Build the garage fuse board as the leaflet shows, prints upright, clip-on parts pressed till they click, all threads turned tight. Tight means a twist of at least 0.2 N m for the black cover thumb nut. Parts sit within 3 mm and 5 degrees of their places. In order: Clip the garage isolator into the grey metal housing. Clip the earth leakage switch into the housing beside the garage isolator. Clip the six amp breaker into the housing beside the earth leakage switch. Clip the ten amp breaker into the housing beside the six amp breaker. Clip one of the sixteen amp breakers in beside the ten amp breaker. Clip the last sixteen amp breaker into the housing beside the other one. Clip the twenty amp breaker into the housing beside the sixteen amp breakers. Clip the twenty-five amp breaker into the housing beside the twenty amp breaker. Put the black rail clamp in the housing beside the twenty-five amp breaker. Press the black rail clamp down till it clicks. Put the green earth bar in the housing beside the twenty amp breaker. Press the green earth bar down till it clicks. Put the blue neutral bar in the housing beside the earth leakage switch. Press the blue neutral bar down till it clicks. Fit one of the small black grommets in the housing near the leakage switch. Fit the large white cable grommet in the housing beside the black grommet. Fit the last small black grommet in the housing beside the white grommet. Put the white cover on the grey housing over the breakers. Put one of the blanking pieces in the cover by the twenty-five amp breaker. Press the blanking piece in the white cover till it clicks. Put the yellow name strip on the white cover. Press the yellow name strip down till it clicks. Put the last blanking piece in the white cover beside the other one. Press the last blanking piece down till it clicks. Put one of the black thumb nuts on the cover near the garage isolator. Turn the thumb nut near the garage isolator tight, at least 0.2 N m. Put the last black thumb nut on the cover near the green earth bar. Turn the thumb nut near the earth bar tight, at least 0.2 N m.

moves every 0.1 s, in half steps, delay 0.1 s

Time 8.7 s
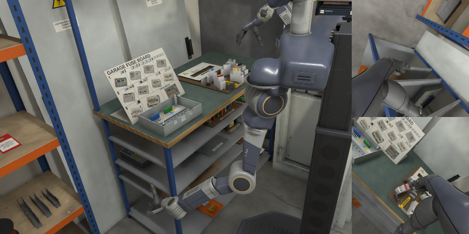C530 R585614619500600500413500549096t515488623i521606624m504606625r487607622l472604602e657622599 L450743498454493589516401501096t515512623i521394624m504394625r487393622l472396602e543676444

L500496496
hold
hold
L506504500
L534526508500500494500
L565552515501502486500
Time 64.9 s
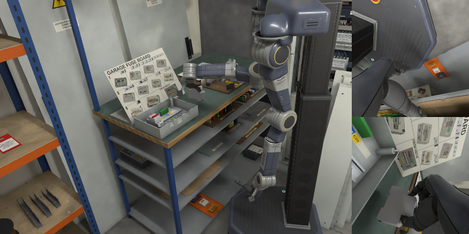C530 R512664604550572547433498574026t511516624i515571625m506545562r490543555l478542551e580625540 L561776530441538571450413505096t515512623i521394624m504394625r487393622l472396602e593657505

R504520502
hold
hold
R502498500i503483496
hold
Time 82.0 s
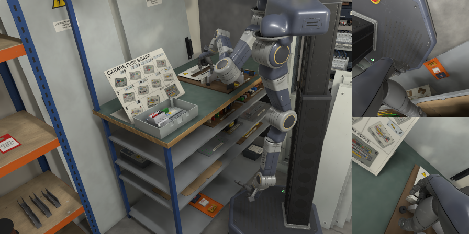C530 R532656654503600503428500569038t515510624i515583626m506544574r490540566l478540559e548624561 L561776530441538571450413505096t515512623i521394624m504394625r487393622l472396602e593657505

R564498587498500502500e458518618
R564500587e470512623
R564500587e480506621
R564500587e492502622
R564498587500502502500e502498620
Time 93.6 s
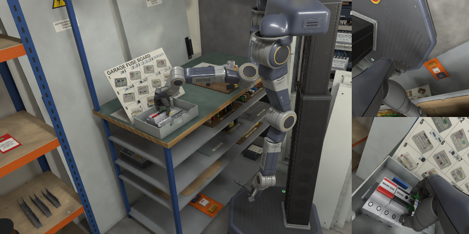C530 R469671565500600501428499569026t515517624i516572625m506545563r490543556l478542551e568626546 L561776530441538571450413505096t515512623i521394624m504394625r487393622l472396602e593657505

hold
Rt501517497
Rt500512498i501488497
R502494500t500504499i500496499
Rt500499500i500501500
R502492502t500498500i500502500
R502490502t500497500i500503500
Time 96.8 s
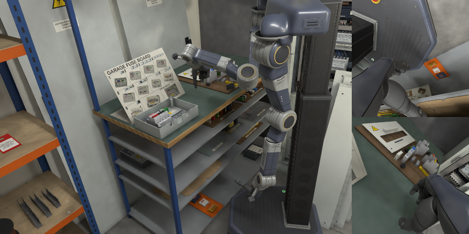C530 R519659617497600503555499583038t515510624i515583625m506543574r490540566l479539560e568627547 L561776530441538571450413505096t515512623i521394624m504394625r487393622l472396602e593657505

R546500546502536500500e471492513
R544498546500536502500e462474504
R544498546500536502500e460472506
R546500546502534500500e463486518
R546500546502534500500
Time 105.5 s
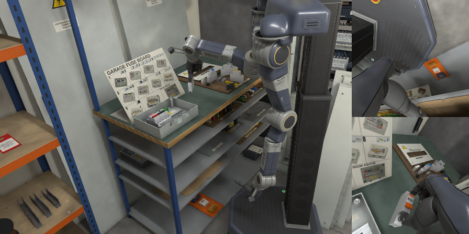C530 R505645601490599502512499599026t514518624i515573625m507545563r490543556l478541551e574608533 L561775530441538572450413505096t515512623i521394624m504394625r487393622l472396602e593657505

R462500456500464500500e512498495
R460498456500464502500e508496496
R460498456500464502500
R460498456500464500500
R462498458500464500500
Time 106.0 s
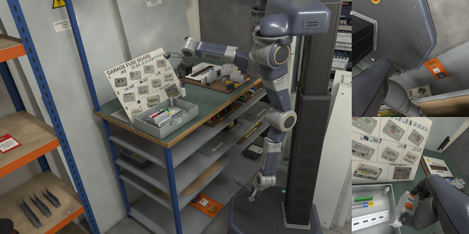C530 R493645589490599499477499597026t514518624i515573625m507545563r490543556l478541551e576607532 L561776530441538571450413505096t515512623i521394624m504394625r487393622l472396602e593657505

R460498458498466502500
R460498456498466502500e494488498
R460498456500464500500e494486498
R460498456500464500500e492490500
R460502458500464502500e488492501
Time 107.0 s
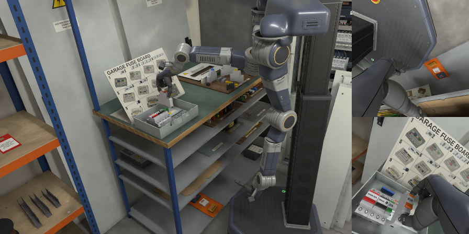C530 R474648568493599493428500569026t514518624i515573625m507545563r490543556l478541551e572605533 L561776530441538572450413505096t515512623i521394624m504394625r487393622l472396602e593657505

R504498502
hold
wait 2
R502498502
R502498504
hold
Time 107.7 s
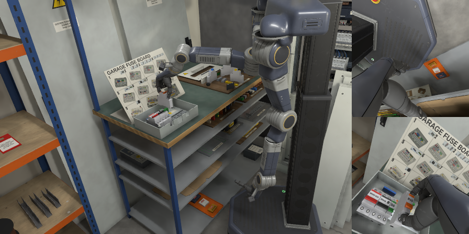C530 R473648568493599493427500568026t514518624i515573625m507545563r490543556l478541551e572605533 L561776530441538571450413505096t515512623i521394624m504394625r487393622l472396602e593657505

hold
hold
R506514508498502502500
R507534512496504504500
R506548508
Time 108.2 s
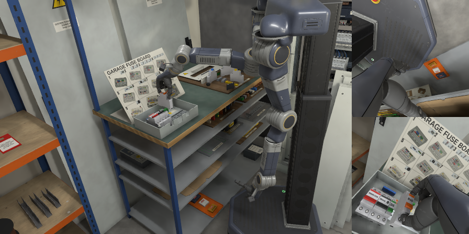C530 R474651569492599492428500569026t514518624i515573625m507545563r490543556l478541551e572605533 L561776530441538571450413505096t515512623i521394624m504394625r487393622l472396602e593657505

R504556504e506522506
R504558502
R502554500
R500542498
R500530498
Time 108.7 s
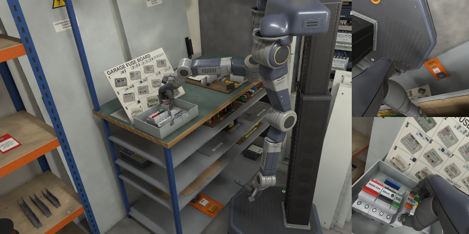C530 R474666569491599491428500570026t514518624i515573625m507545563r490543556l478541551e574613535 L561776530441538571450413505096t515512623i521394624m504394625r487393622l472396602e593657505

R500520500
R502518500t502516497
R502520500
R502522502
R504532502
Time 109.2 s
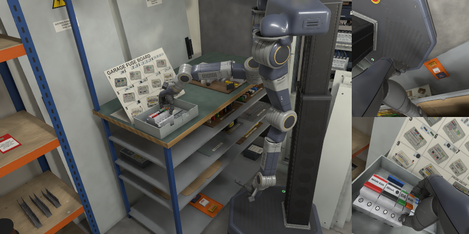C530 R473671569490599491428499570026t514518624i515573625m507545563r490543556l478541551e574616537 L561775530441537572451413505096t515512623i521394624m504394625r487393622l472396602e593657505

R502542502e500512506
R502548502
R504552502
R504554502
R504550502
R504538502
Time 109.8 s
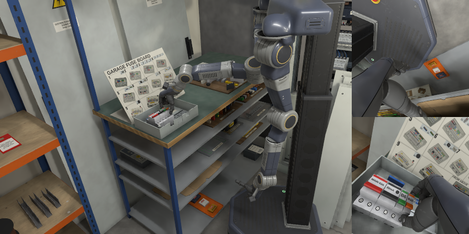C530 R473671569489599490428499570026t514518623i514572625m507545563r490543556l478541551e573616537 L561775530441537571451413505096t515512623i521394624m504394625r487393622l472396602e593657505

R504522502
R504506502
R504492502
R504488502
hold
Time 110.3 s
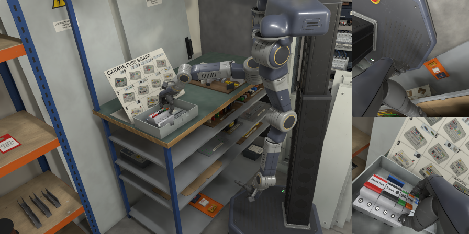C530 R473671569491599491428500570026t514518624i515572625m507545563r490543556l478541551e574616537 L561776530441538571450413505096t515512623i521394624m504394625r487393622l472396602e593657505

hold
Rt501512498i502488497
R504490502t500504499i500496499
Rt500499500i500501500
R502486502t500498500i500502500
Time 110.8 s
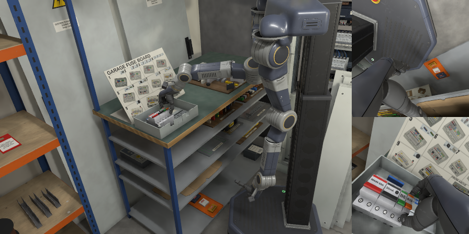C530 R473670569491599491428499570028t514517624i515574625m507545563r490543556l478541551e574616536 L561775530441538572450413505096t515512623i521394624m504394625r487393622l472396602e593657505

R504470500t500497500i500503500e496480492
R502452500t500496500i500504500e497470488
R502430500t500494500i500508500m500499505r500498504l500500503e495462486
R502412502m500498507r500499504l500499503e493458486
R502404500t501498500m500498507r500498507l501498506e495454486
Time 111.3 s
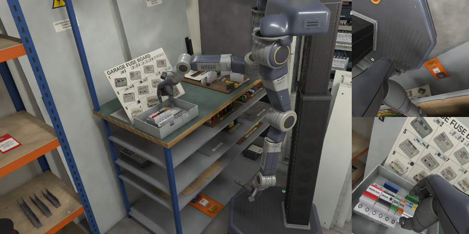C530 R473654569491599491428500570037t514510624i515582626m507544567r490541559l478541553e573607533 L561776530441538571450413505096t515512623i521394624m504394625r487393622l472396602e593657505

R502402500m500500506l500499504e493450488
R502402502m500500504r500500503l500500503e488450491
R504402504m500500503r500500502l500500502e488450493
R511406515500498500500r500500502e492448494
R525416531500494500500e498450494
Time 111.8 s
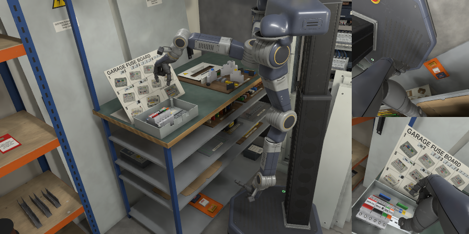C530 R474629569491599491428500570038t515510624i515583625m507543574r490541564l478540558e571596531 L561776530441538571450413505096t515512623i521394624m504394625r487393622l472396602e593657505

R541444556502488498500r500500501l501500501e504462494
R556472579502484498500e504470496
R564490589502482498500l500499501e500472498
R564498591502480498500
R564500589502480498500
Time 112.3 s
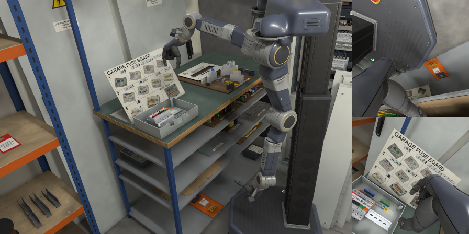C530 R489619590493599491418500558038t515510624i515583625m507543574r490540566l478539560e570584530 L561776530441538571451413505096t515512623i521394624m504394625r487393622l472396602e594657505

R566500589502480498500
R566500589502480498500
R564500589504480498500
R564500589504480498500
R566500589502480498500
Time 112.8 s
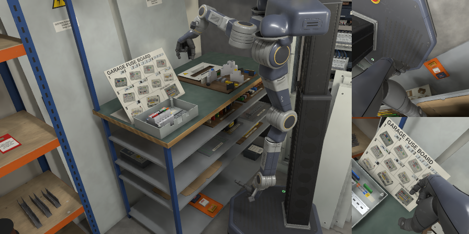C530 R507619615496600492409500542038t515510624i515583625m507543574r490540566l478539560e556576539 L561775530441538571450413505096t515512623i521394624m504394625r487393622l472396602e594657505

R566500589502480498500
R566498589504480498500
R566498589504480498500e419464612
R566500589502480500500e426462629
R566500589502482500500e439470639
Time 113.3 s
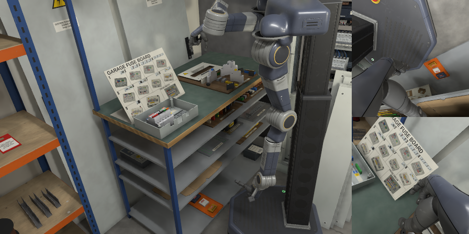C530 R524619639498600494403499524038t515510624i515583625m507543574r490540566l478539560e533567567 L561775530441538571450413505096t515512623i521394624m504394625r487393622l472396602e593657505

R566500591504482498500e455478642
R566500591504480498500e471484647
R566498589502480498500e487490648
R566498587502482500500e505484640
R566500587504482500500e520484631
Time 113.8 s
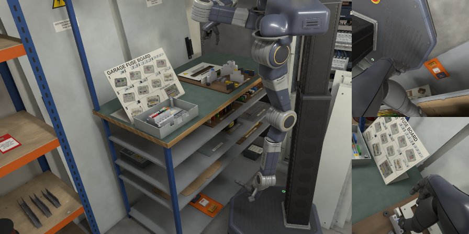C530 R540619662500600496400500508038t515510624i515583625m507543574r490540566l478539560e527563600 L561775531441538571450413505096t515512623i521394624m504394625r487393622l472396602e593657505

R566500587504482500500e534480624
R566498587504482500500e545478614
R566498587504482500500e551490608
R566502585504482498500e551510600
R558518577504482500500e550526590
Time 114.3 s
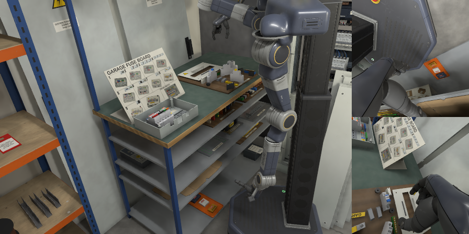C530 R558619687500600498401500490038t515510624i515583625m507543574r490540566l478539560e537558634 L561775531441538571451413505096t515512623i521394624m504394625r487393622l472396602e593657505

R549540564502486500500e547530576
R532564540502492500500e536520550
R515580515e523510527
R504584500e513510517
R502584498e507528516
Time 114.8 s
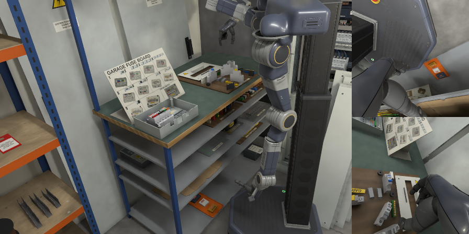C530 R568636699500600499402500481038t515510624i515583625m507543574r490540566l478539560e548564652 L561775531441538571451413505096t515512623i521394624m504394625r487393622l472396602e593657505

R502586498e501548516
R502584498e501548514
R502568498e505536512
R502546496
R502522496
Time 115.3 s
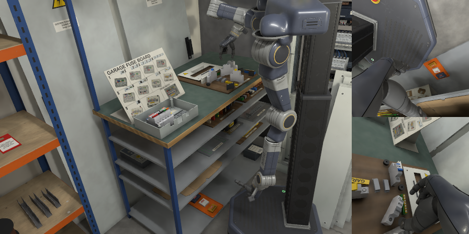C530 R568657700500600499402500481038t515510624i515583625m507543574r490540566l478539560e550574656 L561776531441538571450413505096t515512623i521394624m504394625r487393622l472396602e593657505

hold
hold
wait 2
R500498496
R500498494
hold
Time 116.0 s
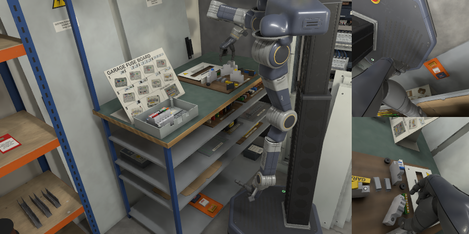C530 R567659699500600500402500481038t515510624i515583625m507543574r490540566l478539560e550576656 L561775531441538571451413505096t515512623i521394624m504394625r487393622l472396602e594657505

hold
hold
R502512498500498500500
R502526498
R500534496
R500536498
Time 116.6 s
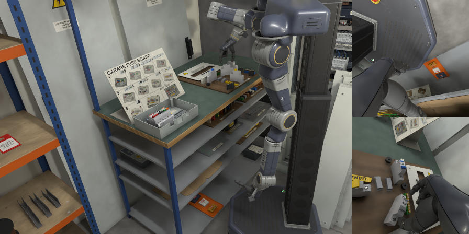C530 R567662699500600500402500480038t515510624i515583625m507543574r490540566l478539560e550578657 L561775531441538571451413505096t515512623i521394624m504394625r487393622l472396602e594657505

R502532498
R502524496e506512506
R500514496
hold
hold
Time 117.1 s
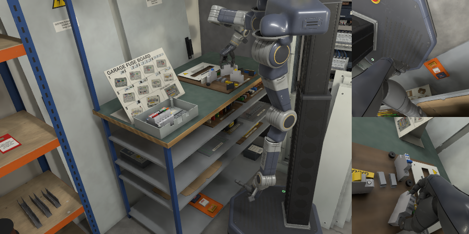C530 R567670699500600500402500480038t515510624i515583625m507543574r490540566l478539560e551583658 L561775531441538571451413505096t515512623i521394624m504394625r487393622l472396602e593657505

hold
Rt500505500i500495500
hold
Rt500505500i500495500
Rt500504500i500495500
Rt500504500i500495500
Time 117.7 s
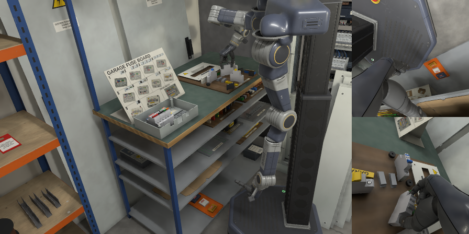C530 R567670699500600500402500480030t515515624i515578626m507543574r490540566l478539560e551583658 L561775531441538571451413505096t515512623i521394624m504394625r487393622l472396602e593657505

Rt500503500i500494500
Rt500499500i500499500
Rt500505500i501494499l501500499
Rt501512499i502489498m500500497r500500497l501501498
Rt501517497i502484496l501500497
R502496498m500500497r500500497l501500497
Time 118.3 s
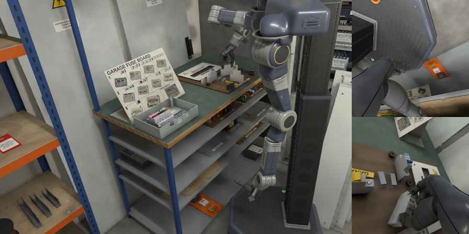C530 R567670699500600500402500480025t515518625i516573625m507543572r490541564l479539558e551583658 L561775531441538571451413505096t515512623i521394624m504394625r487393622l472396602e593657505

R502494498t501517497i502483497m500500497r500500497
R500480498m500500497r500500497l500500498
R500460498i501484497m500500497r500500497l500500498
R502436498e494460492
R502416496m500500497r500501497l500501498e494450490
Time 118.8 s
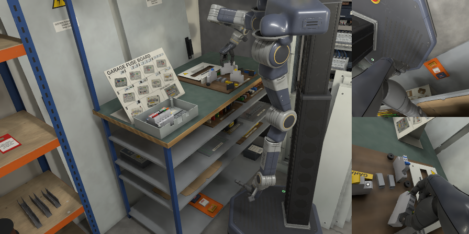C530 R567666699500600500402500480025t515518624i516573626m507543568r490540560l479539555e550580657 L561775531441538571451413505096t515512623i521394624m504394625r487393622l472396602e593657505

R502406498e495446486
R502404496m500500497l500501498e495448484
R500402496m500501498r499501498e497448482
R500402496e495462482
R491410482500502500500m500501499r500501499l500501499e481474471
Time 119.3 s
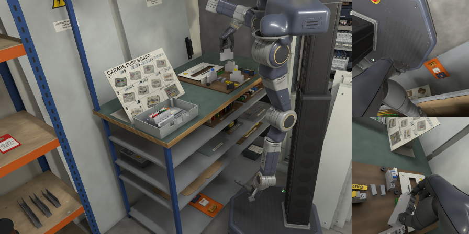C530 R567638699500600500402500480025t515518625i514573626m507544564r490542557l479540552e548564651 L561775531441538571451413505096t515512623i521394624m504394625r487393622l472396602e593657505

R474424459500508500500e462480450
R457446436500512500500
R446474419500516500500
R442492411498518500500
R442500411498520500500e459482392
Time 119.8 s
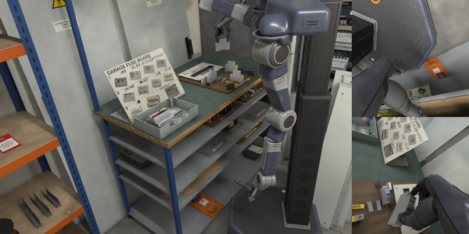C530 R558624686500600501401500489025t515518625i514573626m507545563r490542556l478541551e538559636 L561775531441538571450413505096t515512623i521394624m504394625r487393622l472396602e593657505

R442500411500520500500e463492382
R442498411500518500500
R440498411500518500500
R440498409498518500500
R440498409498518500500e507520348
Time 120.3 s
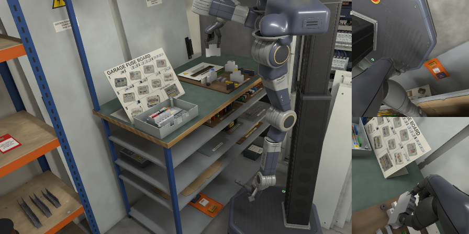C530 R541624662500600500400500507025t515518625i514573626m507545563r490542556l478541551e528557602 L561775531441538571450413505096t515512623i521394624m504394625r487393622l472396602e593657505

R440498409500518500500e523538347
R440498411500518502500e539544346
R440498411500518502500e555564352
R440498411500518500500e572564363
R440498411500520500500e590546382
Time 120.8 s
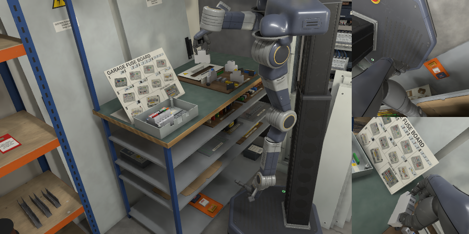C530 R524624638500600500403500525025t515518625i514573626m507545563r490542556l478541551e536569561 L561776530441538571450413505096t515512623i521394624m504394625r487393622l472396602e593657505

R440498411498520502500e595532402
R440500411498518502500e594528418
R440500411500518500500
R440498411500520500500
R440498413500520502500
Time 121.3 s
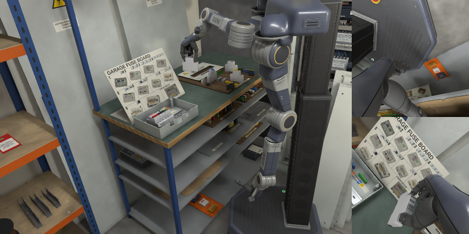C530 R504624610500600500410500544025t515518625i514573626m507545563r490542556l478541551e565581533 L561775530441538571450413505096t515512623i521394624m504394625r487393622l472396602e593657505

R440498413498520502500e545526478
R442498413498520500500e531522487
R442498413498520500500e514524495
R442502415498520502500e504526500
R444504415500520502500e494522504
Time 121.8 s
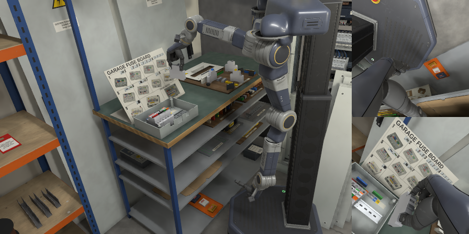C530 R489624588500600500419500558025t515518625i514573626m507545563r490542556l478541551e572587530 L561776530441538571450413505096t515512623i521394624m504394625r487393622l472396602e593657505

R451522428500516500500e488524507
R464550446498512502500e486532509
R479570469498508502500t500517496i503484496r499501500l500501500e496538508
R493580488e504542506
R500574498
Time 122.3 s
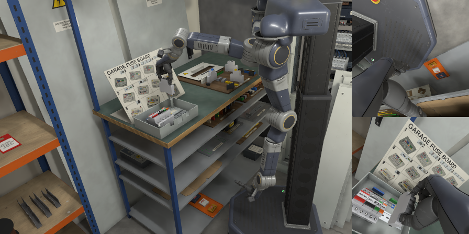C530 R476634571500600500427500568025t515518624i515573626m507545563r490542556l478542551e570596531 L561776530441538572450413505096t515512623i521394624m504394625r487393622l472396602e593657505

R504558502
R504534502
R502512502
hold
R502498502
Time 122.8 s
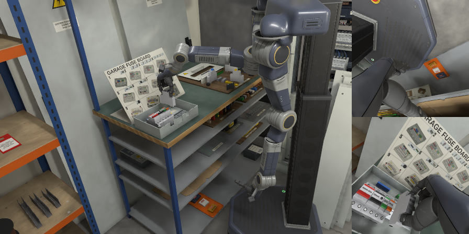C530 R476648571500600500427500569025t514518624i516573625m507545563r490543556l478542551e572604533 L561776530441538571450413505096t515512623i521394624m504394625r487393622l472396602e593657505

hold
Rt502516497
hold
R504498504
hold
hold
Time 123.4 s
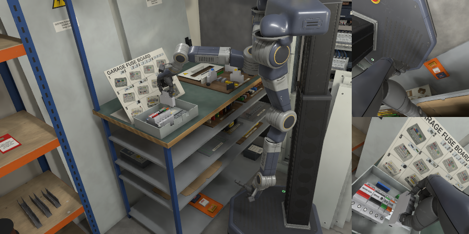C530 R476648571500600500427500569025t515518624i516573625m507545563r490543556l478542551e571604533 L561776530441538571450413505096t515512623i521394624m504394625r487393622l472396602e593657505

hold
R504516504500504500500
R504534506500508498500
R504548506t503517497e500522508
R504556504e504526508
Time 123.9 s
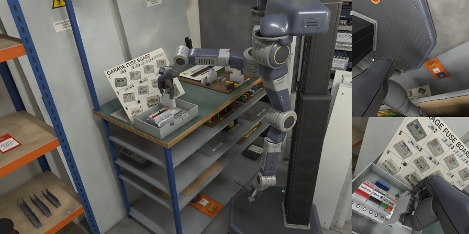C530 R476652572500600500429500571025t515518624i516573625m507545563r490543556l478542551e571606533 L561776530441538571450413505096t515512623i521394624m504394625r487393622l472396602e593657505

R502558500e504526508
R502554500e504524508
R502542500
R500528498
R500520500
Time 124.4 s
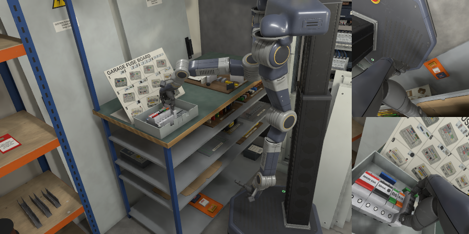C530 R476667572501600500430500571025t517518624i516573625m507545563r490543556l478542551e572613536 L561776530441538571450413505096t515512623i521394624m504394625r487393622l472396602e593657505

R502518500
R502518500
R502522500
R504532500
R504542500t501516497
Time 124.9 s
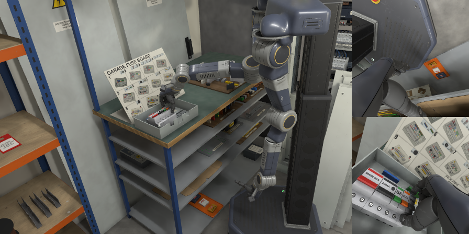C530 R476671571499600500429499571025t515518624i516572625m507545563r490543556l478542551e572615537 L561775530441537572451413505096t515512623i521394624m504394625r487393622l472396602e593656505

R504546502
R504550502
R504552502
R504548500
R506536500e506508502
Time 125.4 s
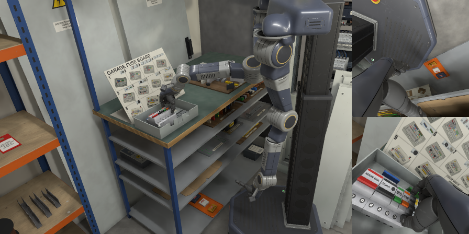C530 R475671571498600499430499571026t515517623i515572625m507545563r490543556l478542551e571616538 L561775530441537571451413505096t515512623i521394624m504394625r487393622l472396602e593657505

R506520500e506502498
R504504500502500496500e504498496
R504492500
R504490500
R504490500
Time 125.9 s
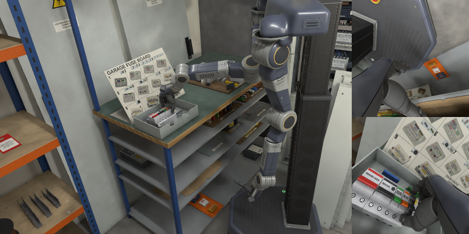C530 R476671571501600500430500571025t515518624i516573625m507545563r490543556l478542551e572614537 L561776530441538571450413505096t515512623i521394624m504394625r487393622l472396602e593657505

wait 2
Rt501512498i501487497
Rt500504500i500495500
R504490502t500499500i500501500
R504486502t500498500i500502500
R504472502t500497500i500503500
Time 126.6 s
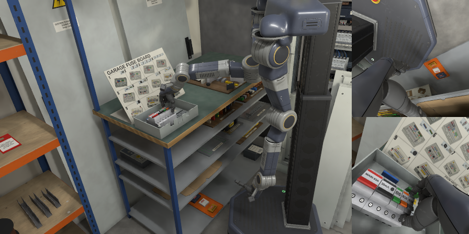C530 R476669571500600500430500571028t515517624i516575626m507545563r490543556l478542551e572614536 L561775530441538572450413505096t515512623i521394624m504394625r487393622l472396602e593657505

R506456506t500496500i500504500
R519444527t500494500i500507500m500499505r500498503l501498503
R536444550m500498507r501497504l500499503e511470484
R551464568500498498500i499504500m500499507r500498506l500499504e515478487
R560486581502496498500m500500506e514494493
